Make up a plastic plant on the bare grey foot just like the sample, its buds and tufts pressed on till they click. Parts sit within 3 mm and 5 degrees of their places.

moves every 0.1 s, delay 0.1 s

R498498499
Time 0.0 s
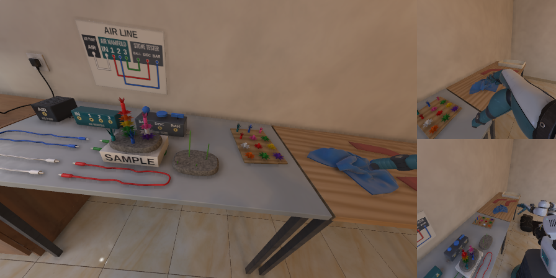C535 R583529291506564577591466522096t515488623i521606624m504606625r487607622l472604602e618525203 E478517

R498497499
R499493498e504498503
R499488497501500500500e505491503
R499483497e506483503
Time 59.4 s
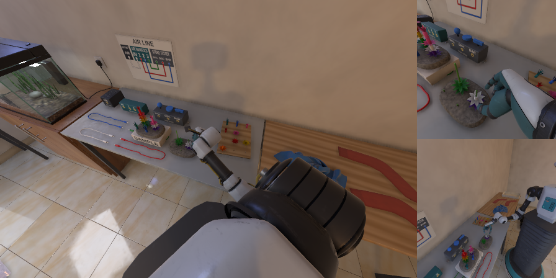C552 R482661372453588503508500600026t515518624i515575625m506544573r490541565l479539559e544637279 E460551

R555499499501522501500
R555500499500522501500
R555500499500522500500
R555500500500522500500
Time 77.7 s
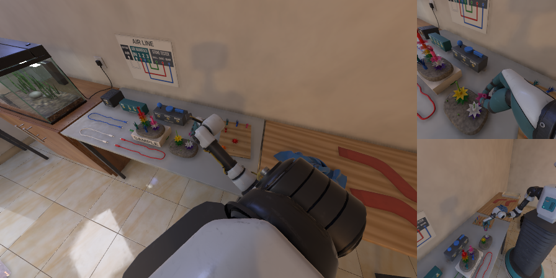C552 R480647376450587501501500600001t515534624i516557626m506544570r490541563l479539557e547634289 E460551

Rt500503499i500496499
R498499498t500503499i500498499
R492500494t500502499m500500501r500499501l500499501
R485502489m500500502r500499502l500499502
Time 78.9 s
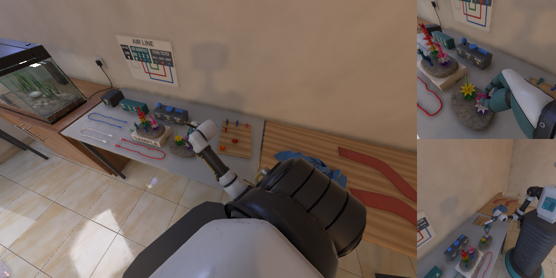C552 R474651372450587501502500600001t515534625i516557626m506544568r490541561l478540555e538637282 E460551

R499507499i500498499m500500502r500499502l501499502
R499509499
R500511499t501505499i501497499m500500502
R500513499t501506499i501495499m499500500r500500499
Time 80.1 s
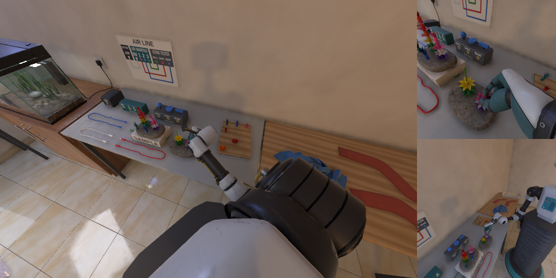C552 R474660372450587501502500600001t515534624i516557626m506544569r490541562l478540556e539638280 E460551

Rt501503499i501497499r500500501l500499501
R499499500500499500500t500501500i500499500m500500499r500501499l500501500
R499499500500498500500t500499500i500501499l500501499
R499498500500498500500t500497500i499503500
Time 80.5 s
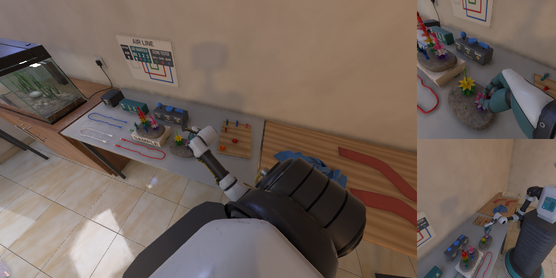C552 R474660372450587501501500600002t515534624i516557626m507544571r490541563l478540557e539638280 E460551

R500498499t500495500i499505500
Rt500491500i499511500m500500502r500500502l500499501
Rt500494500i499509500r500499503l500499503
Ri500506500m500500502
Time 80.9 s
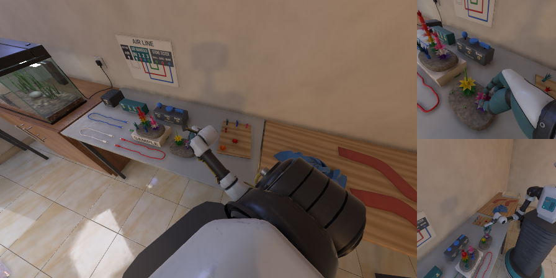C552 R474660372450587500500500600010t515528624i515563626m507544570r490541562l478540556e539637280 E460551

Rm500500502
Rt500497500i500503500r500500501
R502494499t500493500i500507500m500500502
R506490499l501500501
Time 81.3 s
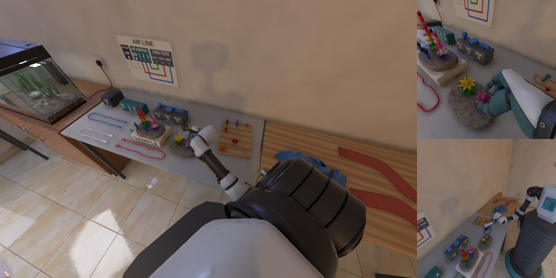C552 R474659372450587500500500600018t515524624i515570626m507544573r490540565l478539559e539637280 E460551

R520488498500504500500
R535491497500508500500
R550497495500512500500
R558503494500513500500
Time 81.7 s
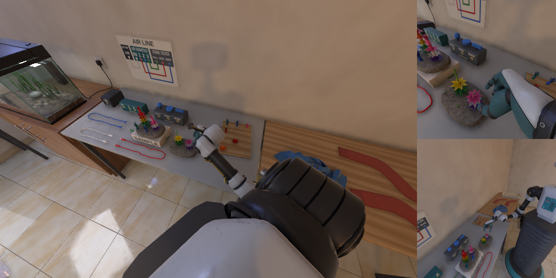C552 R484656372451587503506500600026t515519624i515575626m507544574r491540566l479539560e548636281 E460551

R561507494500514500500
R561509494500514500500
R560511494500515500500
R559511494500515500500
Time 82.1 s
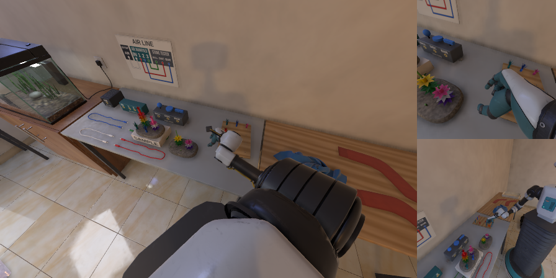C551 R507659370452587512525500597026t515519624i515575626m507544574r491540566l479539560e574626279 E460551

R550510495500513500500
R540509497500511500500
R525508499500508500500
R511507500500505500500
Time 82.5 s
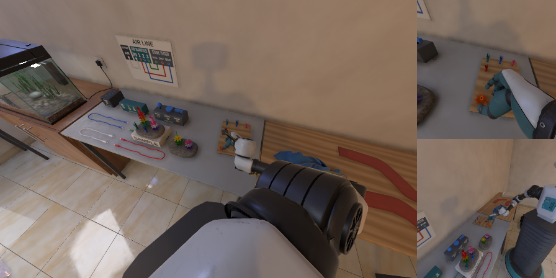C551 R526664369454587520540500591026t515519624i515575626m507544574r491540566l479539560e594608281 E460551

R502504500
hold
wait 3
R499499500
R499499501
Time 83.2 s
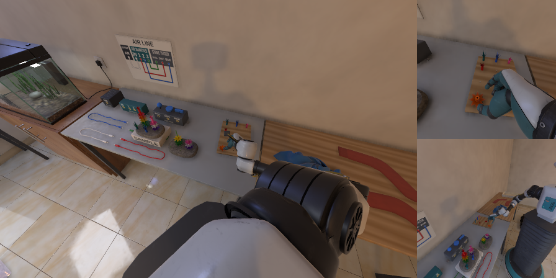C552 R528665369455587522543500590026t515519624i515575626m507544574r491540566l479539560e595607281 E460551

hold
hold
hold
R492510503t500512500i500489500
R486521507t500513500i500487500
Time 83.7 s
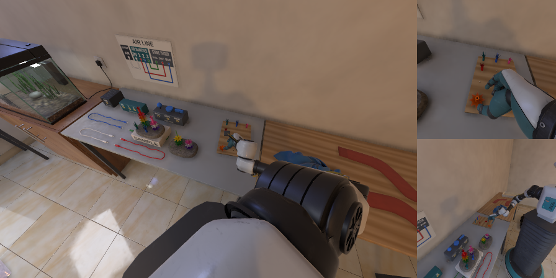C552 R528665369455587522543500590026t515519624i515575626m507544574r491540566l479539560e595607281 E460551

R485524506500501500500t500512500i500486500
R489517504t500509500i500493500
R495509502t500503500i500494500
Rt500503500i500497500
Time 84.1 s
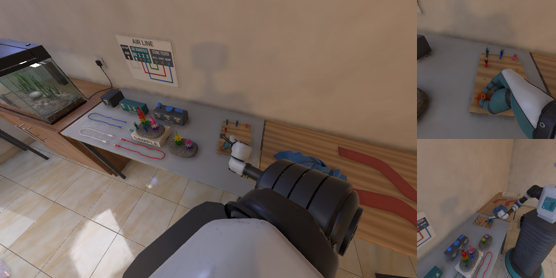C551 R524673371455587522544500590005t515532624i515561626m507544574r491540566l479539560e584620275 E460551

Rt501502499i501494498l500500499
Rt501505499i501493498m500500497r499500498l500500498
Rr500500497l500500497
Rt500506499m500500497
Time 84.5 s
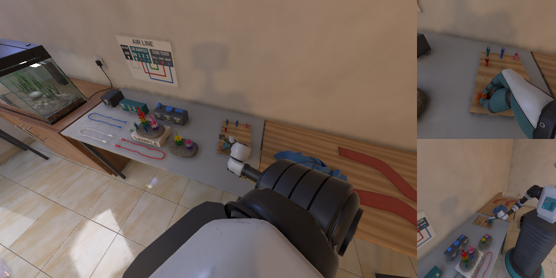C551 R524674372455587522544500590001t515534624i516557625m507544573r490540565l479539559e582621275 E460551

Rm500500497r500500497l500500498
Rt500504499i501496499m500500497l500501498
Rt501503499i501497499r499501498
Rt500502499m499500500r500501500
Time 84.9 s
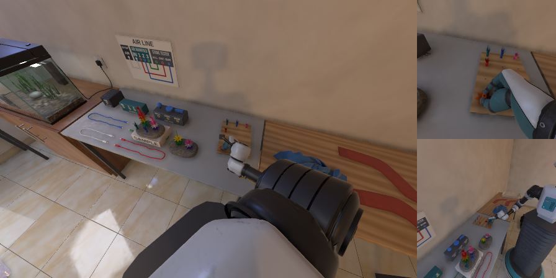C551 R524674371455587522544500590001t515535625i516557626m507544569r490540561l479540556e583621275 E460551

Ri500498499m500500501r500500501l500499501
Rm500500502r500500502
Rt501505499i500496499
Ri501495499m500500499r500501500
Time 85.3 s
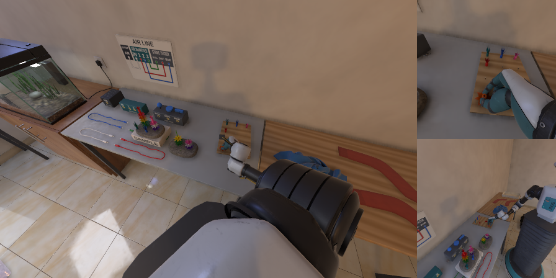C551 R524674371455587522544500590002t515534624i516557626m507544570r490541562l478540556e583621275 E460551

Rt501505499r500500499l501501499
R499496500i501494498m500500498r500500498
R499492499t500504499i500496499
R499486499t501503499i500497499
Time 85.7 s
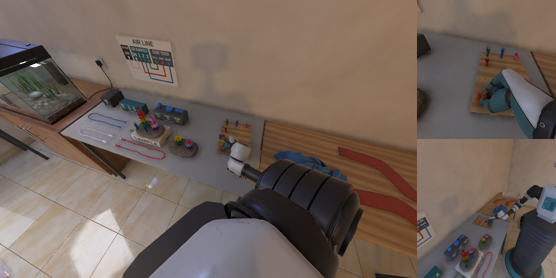C551 R524674372455587522544500590001t515534624i516557626m507544569r490541561l479540555e583621275 E460551

R499480500t501502499i500498499m500500501r500500501l500500501
R491475502500497500500m500500502
R477473504500493500500r500500502l500499501
R462471506500489500500t500505499i500496499r500500501
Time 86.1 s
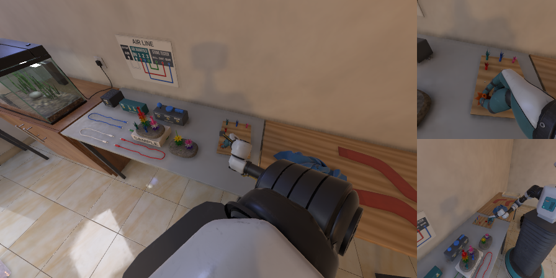C551 R523667372455587522543500590002t515534624i516557626m507544569r490541562l479540556e587617278 E460551

R452470507500487500500t500506499i501495499m500500499r500500499l500500499
R447469508500486500500m500500498
R445469509500486500500r500500498
R445469509500487500500t501504499
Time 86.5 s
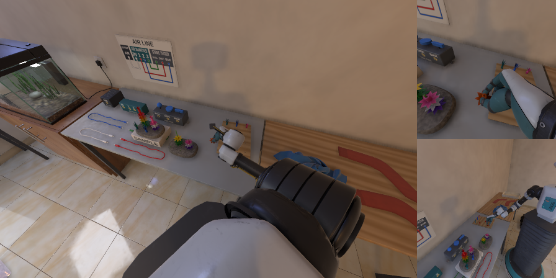C552 R507656374452586514528500596001t515535624i516557626m507544569r490541561l478540555e576624282 E460551

R445470508500487500500t500503499i500496499
R445470508500486500500i500497499m500500501r500500501
R445470508500486499500t500502499l501500501
R450473507500487499500m500500502r500500502
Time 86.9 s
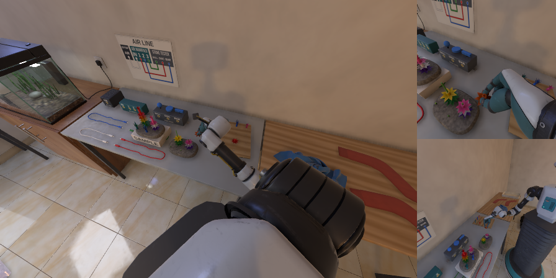C552 R486645377450586505510500599001t515534624i516557626m507544568r490541561l478540555e553633289 E460551

R457478505500489500500t501502500i500498500l501500502
R468484504500492500500t501505499i501496499
R481491502500495500500i501495498m500500499r500500499l500500499
R491495500i501495498
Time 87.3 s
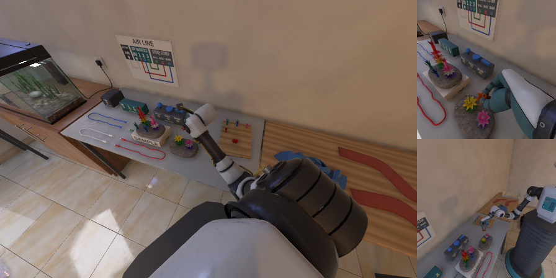C552 R470637379450587497495500600001t515534624i516557626m507544570r490541563l479540557e533633295 E460551

Ri500496499l500500499
hold
Ri501495499
R499499499i501495499
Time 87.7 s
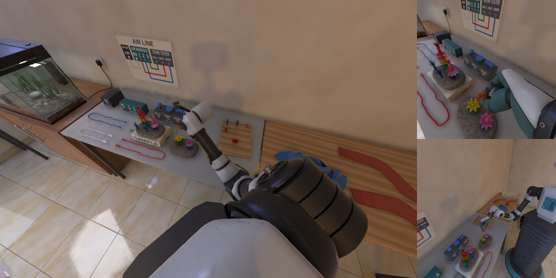C552 R467636379451587496493500600001t515535624i516557626m507544569r490541561l479540556e530633296 E460551

R497499499t500503499i500496499m500500501r500500501
R487500498501499500500i500497499l500500501
R477501498t500502500m500500502
R475502497r500500501l500500501
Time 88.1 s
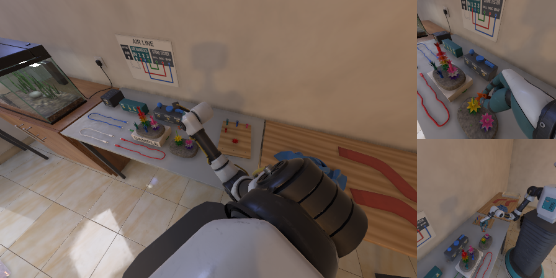C552 R466636379451587497493500600001t515534624i516557626m507544570r490541562l479540556e528633295 E460551

R481503498r500500502l500500501
R490504498m500500501
R496505499l501499501
R500505499
